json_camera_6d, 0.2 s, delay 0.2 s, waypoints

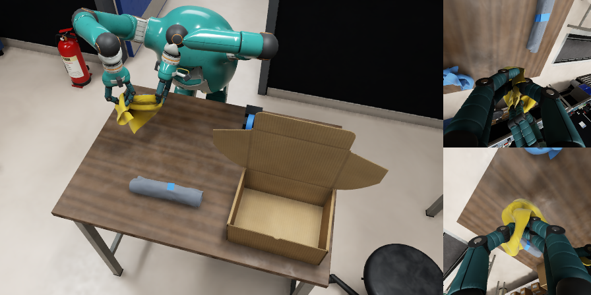R -351 -161 1258, -3 64 77, 86 -37 34, 0, tips 0 -8 143, 12 8 145, -12 9 145. L -220 -168 1252, -33 80 50, -13 48 -87, 0, tips 0 0 143, 12 -4 148, -12 -6 147. Base. Camera 1184, 1 -60 -80
{"right": {"position": [-0.351, -0.161, 1.258], "rotation": [-0.505, -0.671, 0.542, 0.863, -0.371, 0.344], "gripper": 0.000, "thumb": [0.000, -0.008, 0.143], "index": [0.012, 0.008, 0.145], "middle": [-0.012, 0.009, 0.145]}, "left": {"position": [-0.220, -0.168, 1.252], "rotation": [0.934, 0.353, 0.059, -0.128, 0.485, -0.865], "gripper": 0.000, "thumb": [0.000, 0.000, 0.143], "index": [0.012, -0.004, 0.148], "middle": [-0.012, -0.006, 0.147]}, "base": [0.000, 0.000, 0.000]}

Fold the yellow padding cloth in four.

{"right": {"position": [-0.351, -0.161, 1.257], "rotation": [-0.506, -0.671, 0.542, 0.862, -0.372, 0.345], "gripper": 0.044, "thumb": [0.000, -0.032, 0.146], "index": [0.012, 0.032, 0.147], "middle": [-0.012, 0.031, 0.147]}, "left": {"position": [-0.220, -0.168, 1.253], "rotation": [0.934, 0.351, 0.060, -0.129, 0.490, -0.862], "gripper": 0.000, "thumb": [0.000, -0.021, 0.129], "index": [0.012, 0.019, 0.135], "middle": [-0.012, 0.015, 0.136]}, "base": [0.000, 0.000, 0.000]}
